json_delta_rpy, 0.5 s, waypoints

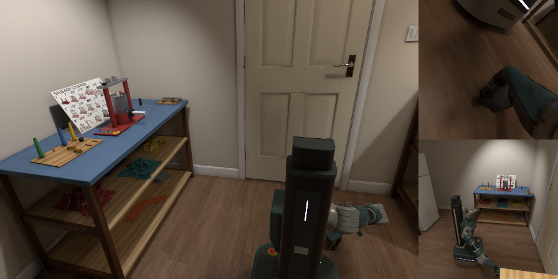R 453 -234 15, 0 0 -100, -59 81 0, 12, tips 15 28 124, 15 66 125, 6 44 65, -10 41 58, -21 40 53. Base. Camera -831 58 1349, 85 31 -43, 32 -95 -7

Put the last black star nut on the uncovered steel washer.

{"arm": {"position": {"x": -0.6, "y": 0.0, "z": 37.7}, "grip": 0.00, "thumb": {"thumb_x": 1.9, "thumb_y": 19.2, "thumb_z": -5.6}, "index": {"index_x": 2.7, "index_y": -17.2, "index_z": -5.6}, "middle": {"middle_x": 0.0, "middle_y": 1.0, "middle_z": -2.8}, "ring": {"ring_x": 0.0, "ring_y": 1.3, "ring_z": -1.9}, "little": {"little_x": 0.1, "little_y": 1.0, "little_z": -1.6}}, "base": {"forward": 0.2, "left": 0.1, "turn_left": 0.0}}
